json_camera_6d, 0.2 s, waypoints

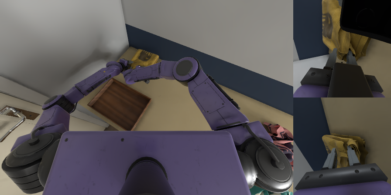R -16 -210 760, 38 -42 82, -27 80 53, 34. L -129 -265 786, 39 -41 83, -27 81 53, 34. Base. Head 0 66. Camera 1478, 0 -41 -91
{"right": {"position": [-0.016, -0.210, 0.760], "rotation": [0.882, 0.430, -0.194, -0.274, 0.801, 0.532], "gripper": 0.034}, "left": {"position": [-0.129, -0.265, 0.786], "rotation": [0.882, 0.426, -0.201, -0.269, 0.806, 0.527], "gripper": 0.034}, "base": [0.000, 0.000, 0.000], "head": [-0.002, 1.149]}

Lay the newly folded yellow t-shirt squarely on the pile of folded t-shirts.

{"right": {"position": [-0.010, -0.221, 0.766], "rotation": [0.882, 0.429, -0.194, -0.273, 0.801, 0.532], "gripper": 0.034}, "left": {"position": [-0.124, -0.274, 0.791], "rotation": [0.882, 0.425, -0.201, -0.269, 0.806, 0.527], "gripper": 0.034}, "base": [0.000, 0.000, 0.000], "head": [-0.001, 1.149]}
